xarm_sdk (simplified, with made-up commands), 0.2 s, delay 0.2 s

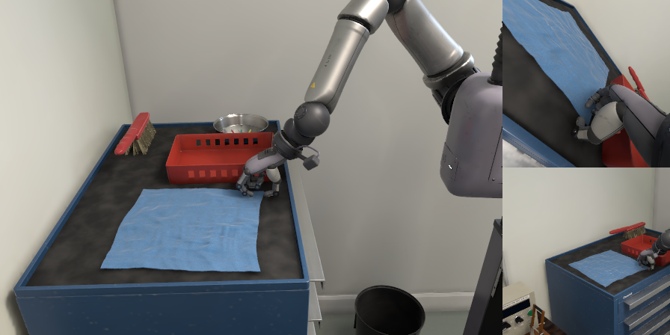R 498 19 958, 5 1 -100, 100 7 5, 11, tips 14 22 90, 15 55 91, 5 37 62, -9 34 55. Camera 417 793 1438, 11 -88 -47, -99 -11 -2
arm.set_servo_cartesian([497.8, 19.3, 957.7, 176.9, -0.2, 94.0])
arm.set_gripper_position(116)
arm.move_thumb(14.0, 22.0, 90.2)
arm.move_index(14.8, 54.8, 91.5)
arm.move_middle(5.3, 36.5, 62.3)
arm.move_ring(-8.7, 33.7, 55.3)

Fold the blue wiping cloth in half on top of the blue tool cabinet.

arm.set_servo_cartesian([507.4, 20.4, 954.9, 177.0, -0.2, 94.0])
arm.set_gripper_position(47)
arm.move_thumb(14.3, 26.0, 90.8)
arm.move_index(15.0, 47.7, 92.1)
arm.move_middle(5.3, 36.5, 62.4)
arm.move_ring(-8.7, 33.7, 55.4)
